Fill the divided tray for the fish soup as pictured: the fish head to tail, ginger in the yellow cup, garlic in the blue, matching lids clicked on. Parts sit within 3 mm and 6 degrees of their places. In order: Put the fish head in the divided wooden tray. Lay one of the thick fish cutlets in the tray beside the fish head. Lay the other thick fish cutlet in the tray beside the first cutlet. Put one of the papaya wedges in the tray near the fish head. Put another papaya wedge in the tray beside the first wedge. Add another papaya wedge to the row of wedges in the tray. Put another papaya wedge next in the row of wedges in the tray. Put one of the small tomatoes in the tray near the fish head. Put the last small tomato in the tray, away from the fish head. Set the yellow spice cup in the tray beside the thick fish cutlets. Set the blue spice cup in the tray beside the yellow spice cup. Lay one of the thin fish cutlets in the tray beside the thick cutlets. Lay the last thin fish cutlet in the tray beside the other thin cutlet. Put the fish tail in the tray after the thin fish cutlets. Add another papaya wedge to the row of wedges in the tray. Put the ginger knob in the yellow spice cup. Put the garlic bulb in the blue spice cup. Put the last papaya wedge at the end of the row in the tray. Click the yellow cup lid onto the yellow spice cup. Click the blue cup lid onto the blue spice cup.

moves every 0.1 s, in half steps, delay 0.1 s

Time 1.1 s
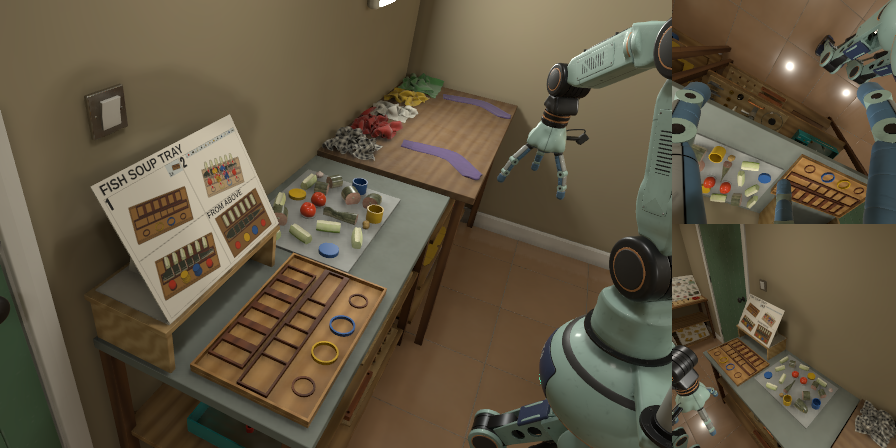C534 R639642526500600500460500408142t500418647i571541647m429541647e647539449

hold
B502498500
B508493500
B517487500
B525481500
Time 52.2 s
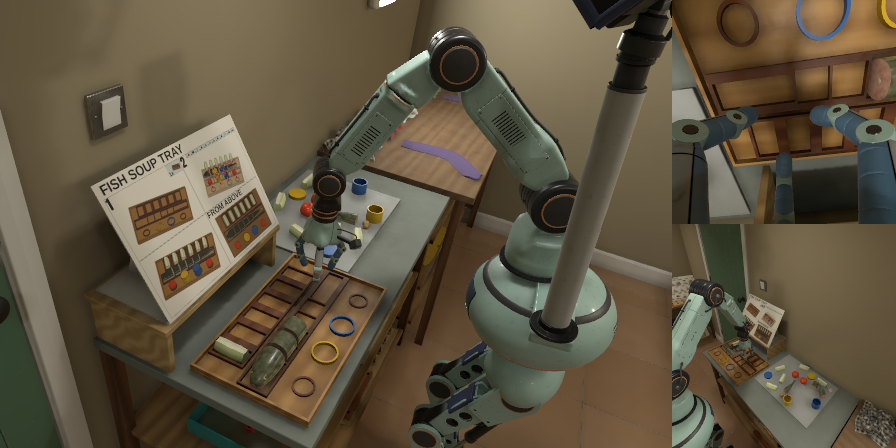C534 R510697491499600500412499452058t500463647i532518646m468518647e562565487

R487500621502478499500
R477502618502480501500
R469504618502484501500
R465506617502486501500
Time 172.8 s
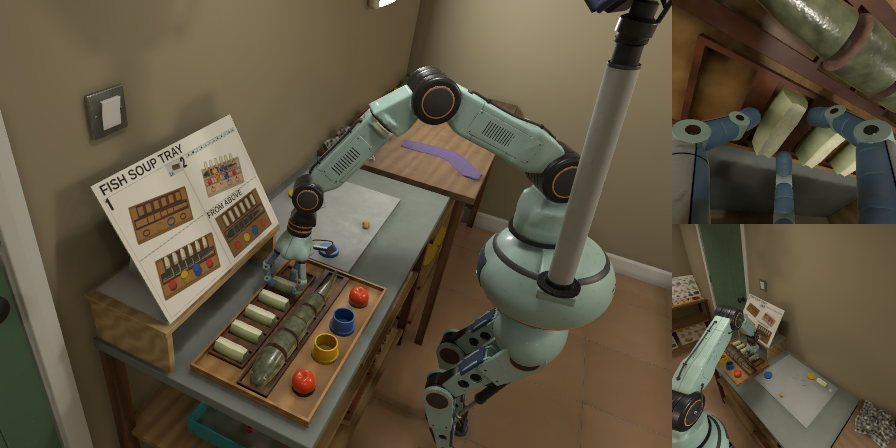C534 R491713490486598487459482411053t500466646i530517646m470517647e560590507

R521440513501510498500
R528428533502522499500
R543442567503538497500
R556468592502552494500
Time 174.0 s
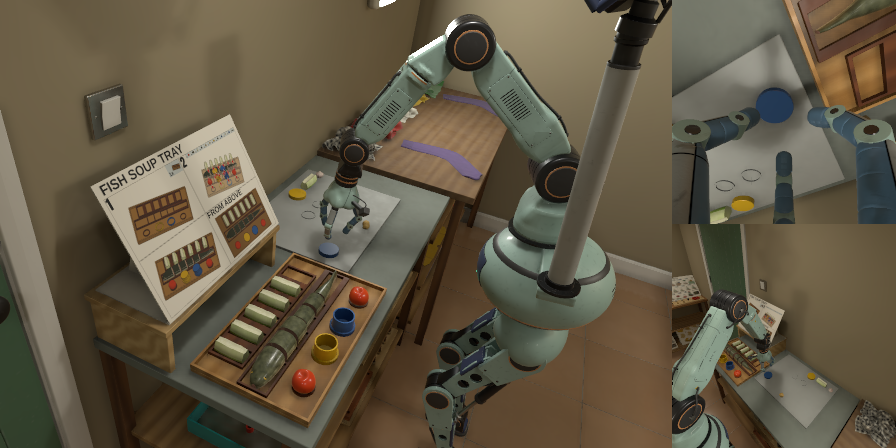C534 R520697533491600503401491492053t500466646i530517646m470517647e578565525

R561500591498568493500
R564502594496568493500
R568508600495564494500
R566516599497560497500
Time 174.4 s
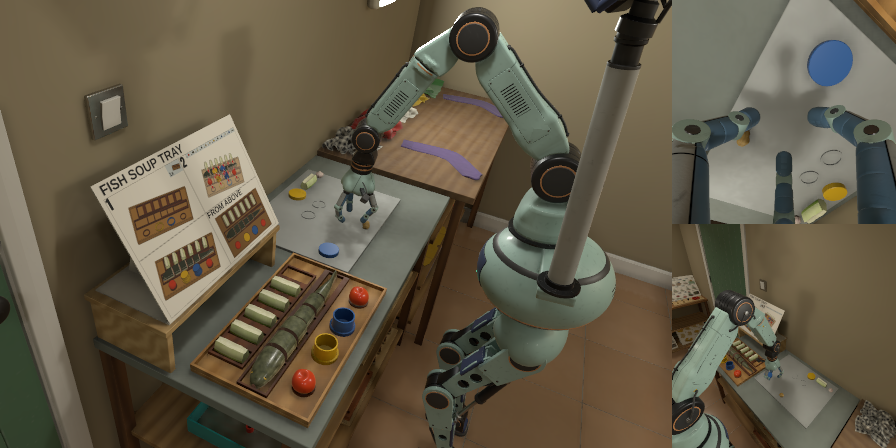C534 R534697553497600503410496542053t500466646i530517646m470517647e583563535

R554534579499546498500
R540548556499532498500
R519546529499516498500
R505536510
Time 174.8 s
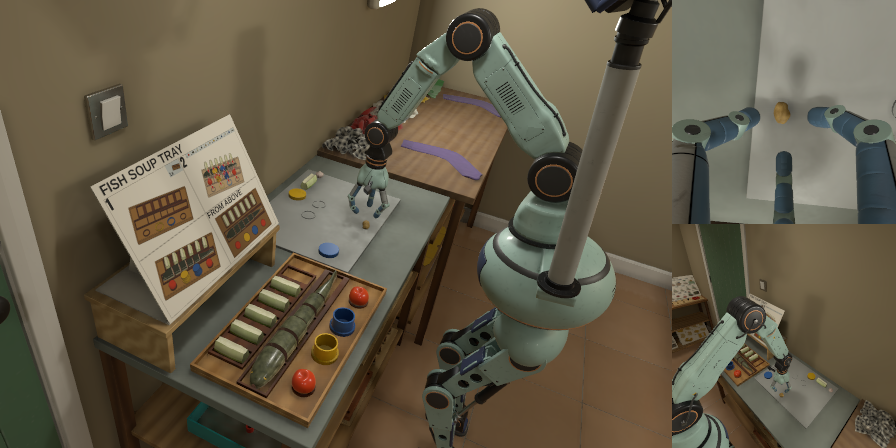C534 R546704570500600500430499572053t500466646i530517646m470517647e584567547

R500520500502500501500
hold
hold
hold
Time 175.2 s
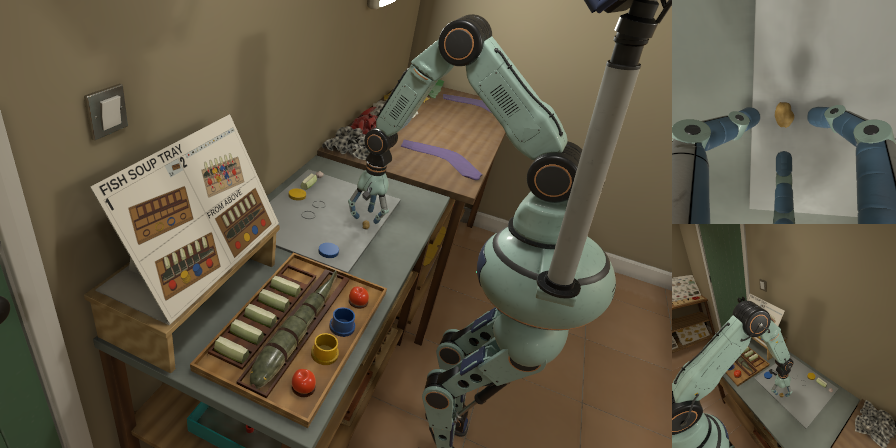C534 R547709571500600501432500573053t500466646i530517646m470517647e582570549

R500510500500502500500t500504501i496498501m505497500
R500522500500506500500
R499530502t500505500
R499530502t500506500i495498500m505497500
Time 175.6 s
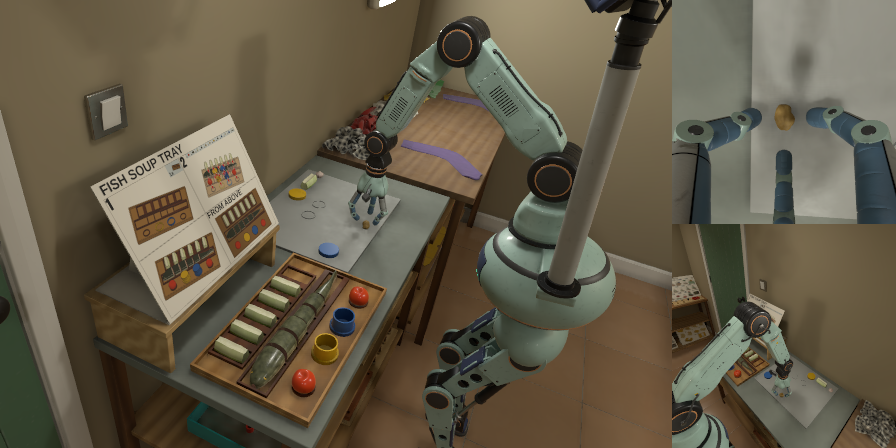C534 R547711571500600501433499575047t500468647i528516647m473516647e581572550

R500524500t500503499i497498499m503498499
R500516500t500506498i492496497m507496497
Rt500502499i497498499m502499499
R500504500t500505499i494497498m505497498
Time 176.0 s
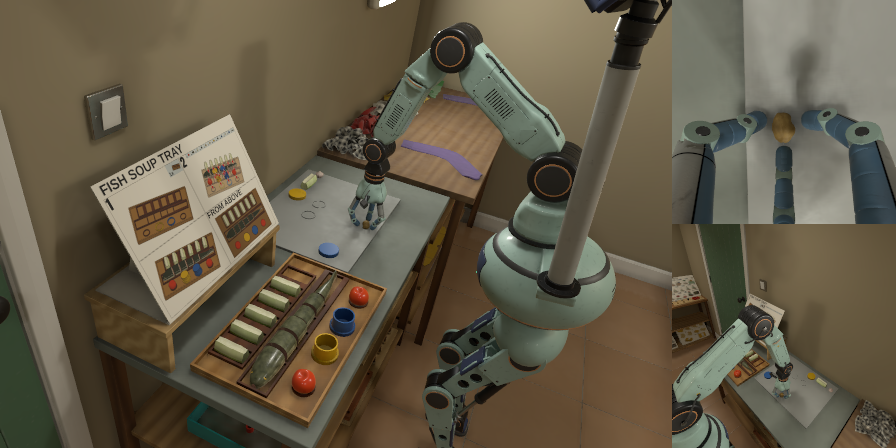C534 R547716572500600501434499575037t500473646i523513646m478513646e579576551

Rt500498501i502501501m497502501
Rt500501500i498499500m502499500
Rt500503501i498499502m502499502
Rt500510500i492495501m508495501
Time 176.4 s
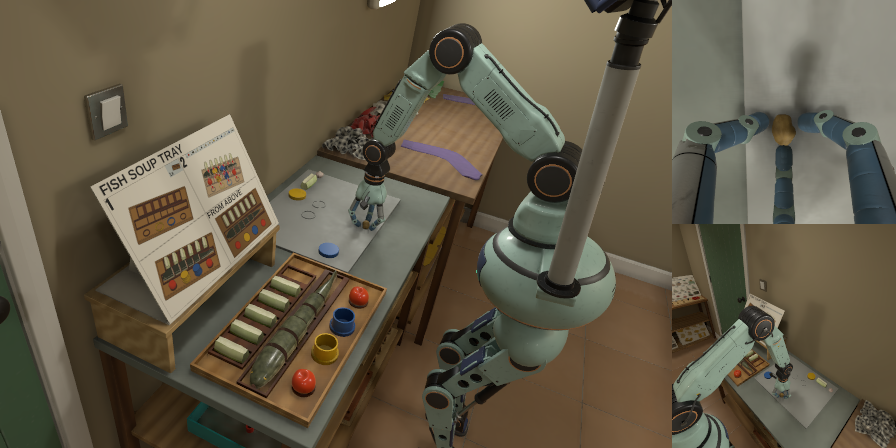C534 R547717572500600501434499575032t500475646i520512645m480512645e579576551

Rt500508501i494497501m506497501
Rt500503499i495497498m504497498
Rt500502498i496497497m504498497
R500500500
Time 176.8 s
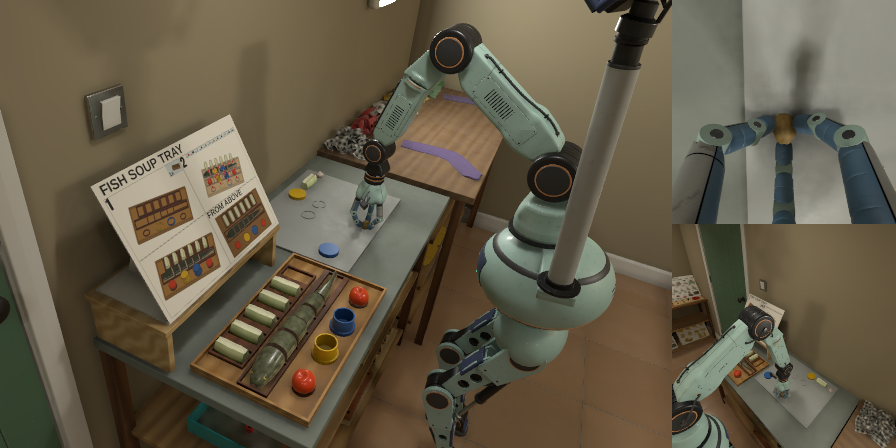C534 R547717572500600501434499575021t500482647i516509647m484509646e579576551

Ri496498498m503499499
hold
hold
R500484500
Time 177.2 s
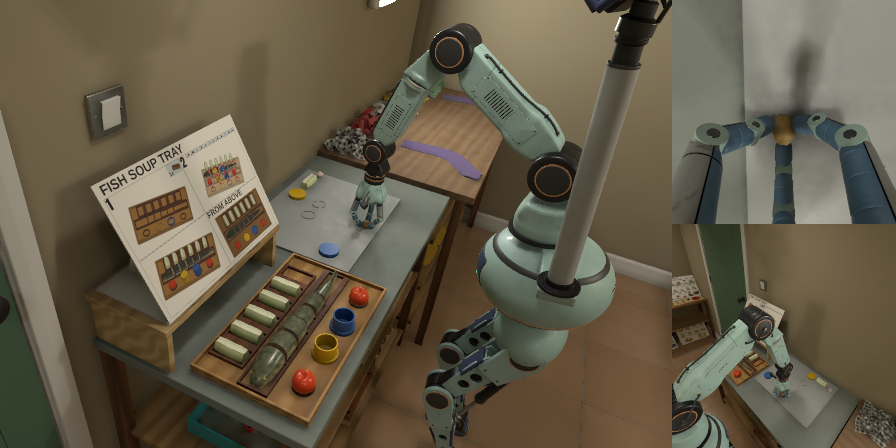C534 R547717572500600501434499575020t500482646i516509646m484509646e579576551

R501462498i497498499
R499436489500502500500
R493420475
R485434439501502498500
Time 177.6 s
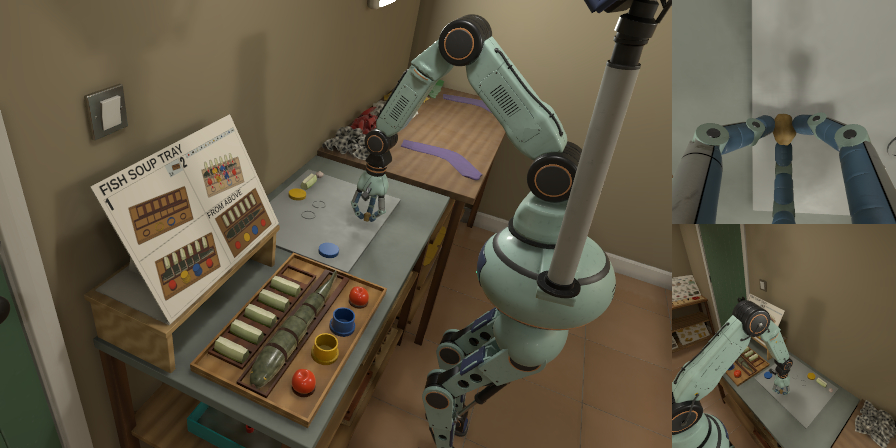C534 R546706570500600501434499576021t500482646i516509646m484509646e582570548

R479462402501502498500
R472482383500504500500
R471492379498506499500
R473498379498506499500
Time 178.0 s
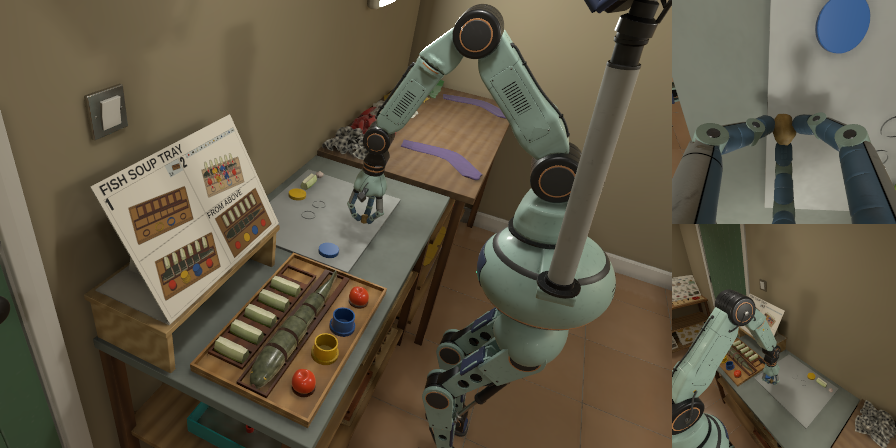C534 R541699549500600502436499577020t500482646i516509646m484509646e585562536

R473500381498506499500
R473500379498506499500
R471500379498506501500
R471500379498506501500
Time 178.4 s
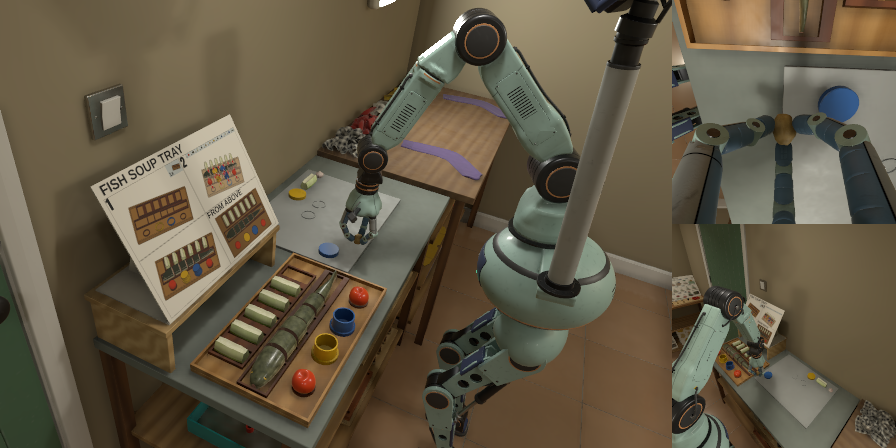C534 R536698522501600502440499580020t500482646i516509646m484509646e581562522

R473500381498506499500
R473500381498506499500
R473502381498506501500
R471502381499506502500
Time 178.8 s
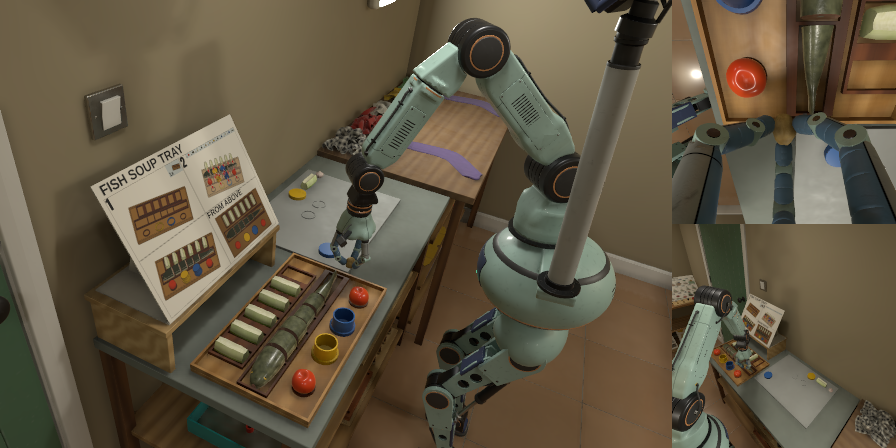C534 R530698496501600501444499583020t500482646i516509646m484509646e578564509

R473500381500506500500
R473500381498506499500
R471502379i496497498
R471504379498504501500
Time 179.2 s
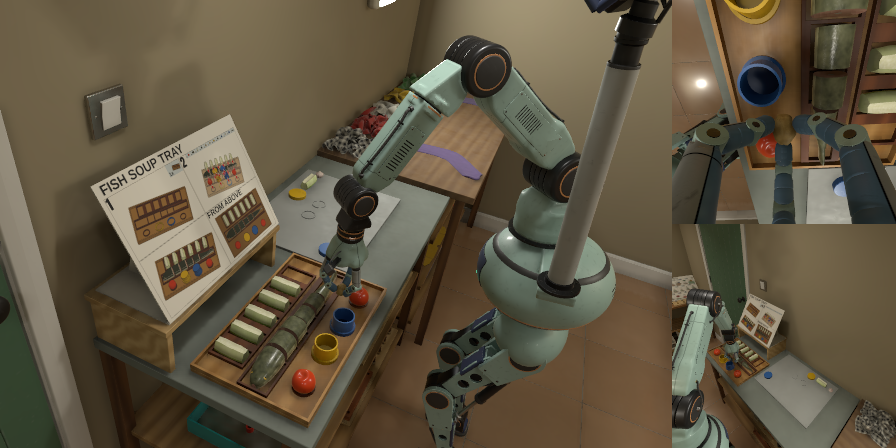C534 R524698470501600502447499585020t500482646i516509646m484509646e575569495

R474506384499506502500
R478512399
R481516415498502499500
R486520442
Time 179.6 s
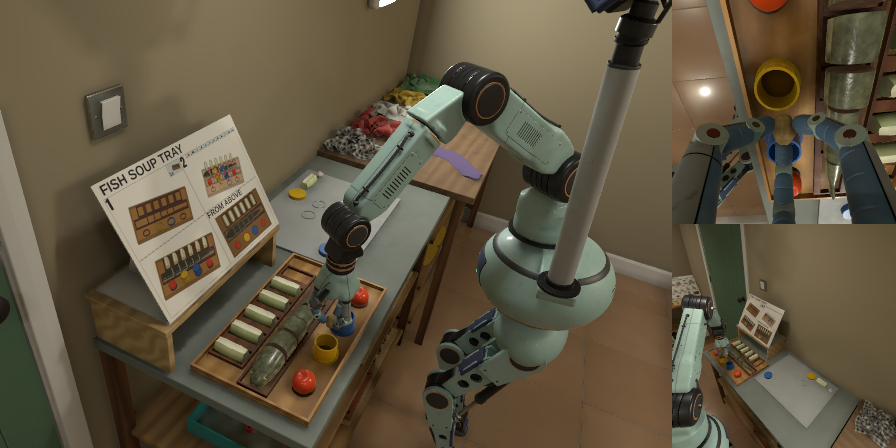C534 R518700446500600502450499586020t500482646i516509646m484509646e573579481

R492520471
R497514491
hold
R500500500499500502500
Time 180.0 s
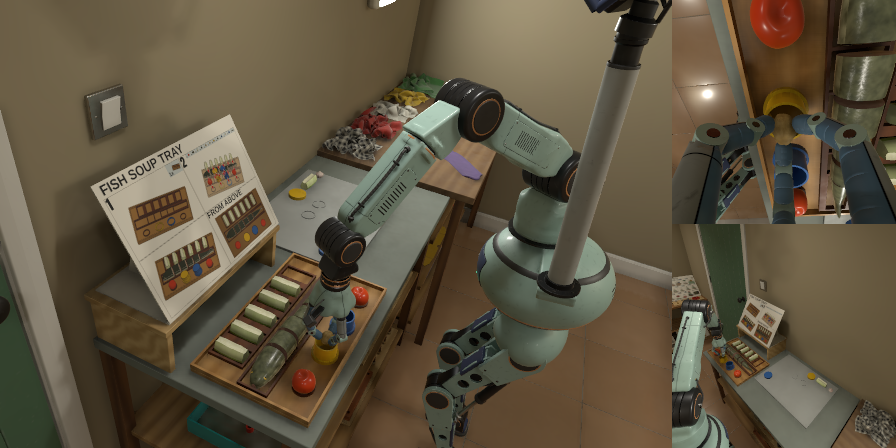C534 R517704439501600501450499587020t500482646i516509646m484509646e571585476

hold
hold
R502502501
R502504501500502500500
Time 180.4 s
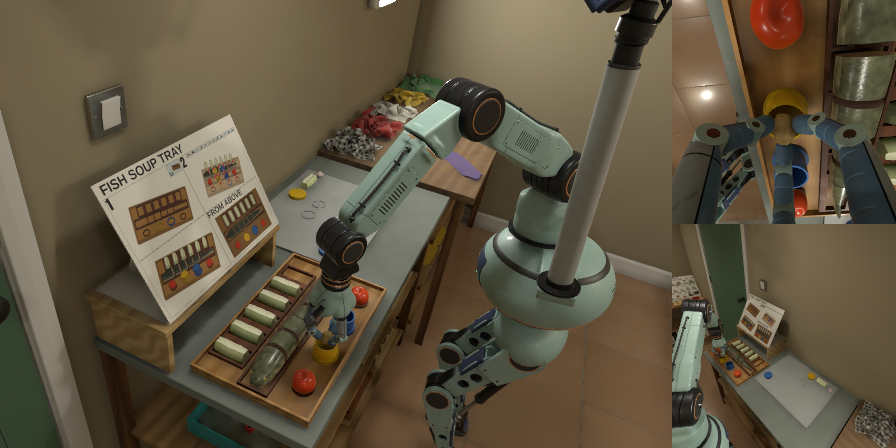C534 R517703439500600501450499587020t500482646i516509646m484509646e572585476

R502508501
R500510500
R500512500
R500510500
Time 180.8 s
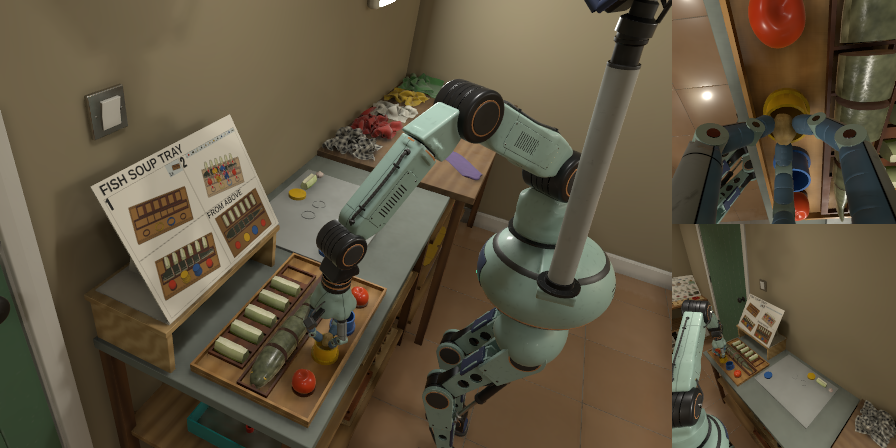C534 R517705440500600501451499587020t500482646i516509646m484509646e571585476

R500508500
hold
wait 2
Rt500501499i498499499m501499499
Rt500500501i499500500m501500500
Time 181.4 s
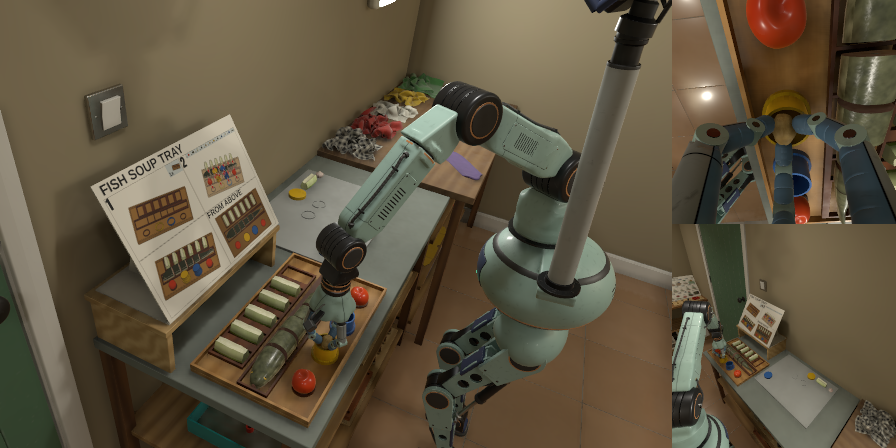C534 R517707440500600501451499587020t500482646i516509646m484509646e571586475

Rt500498500i502501500m498501500
hold
hold
Ri502501500m499501500
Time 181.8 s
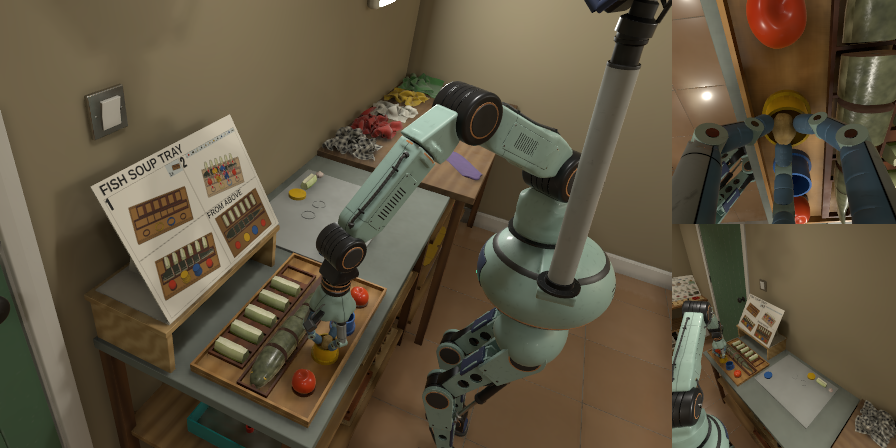C534 R517707440500600501451499587023t500480646i517509646m483509646e571586475

Rt500499500m499501500
Rt500499501
Rm499501501
R500496500t500499501
R500488500i500501500
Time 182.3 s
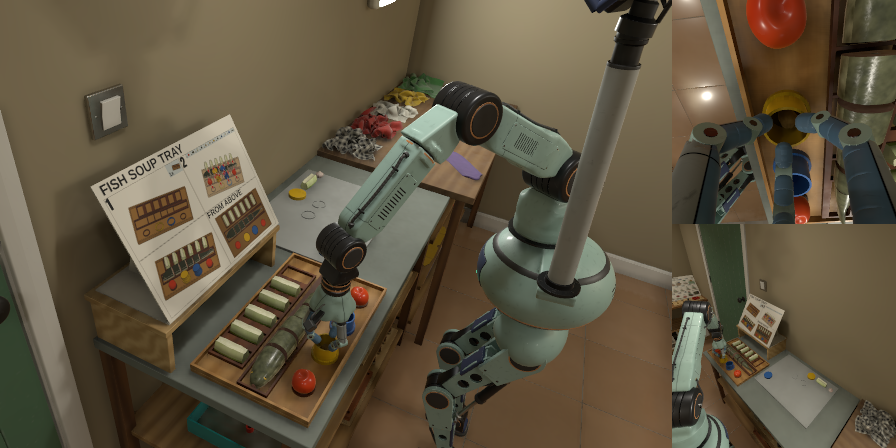C534 R517707440500600501451499587027t500479646i519510646m481511646e571586475

R500476500
R500464500
R500464500
R500474500
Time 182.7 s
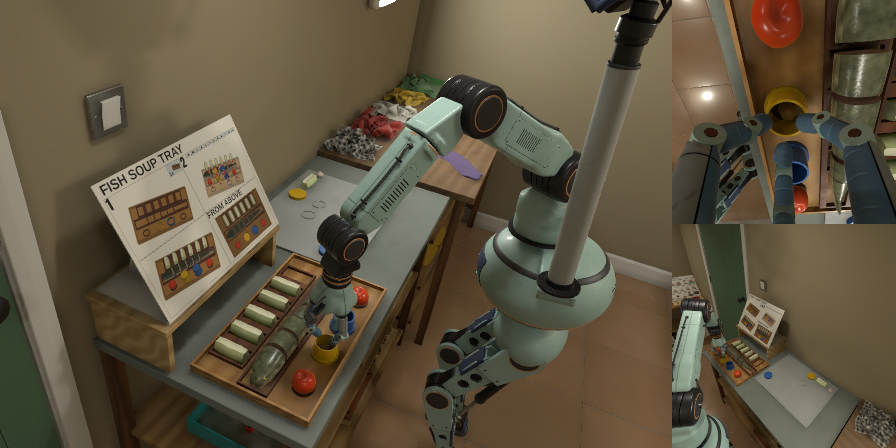C534 R517702440500600501451499587028t500478647i519511646m481511647e572583476

R500486500
hold
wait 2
B500499500
B500494500
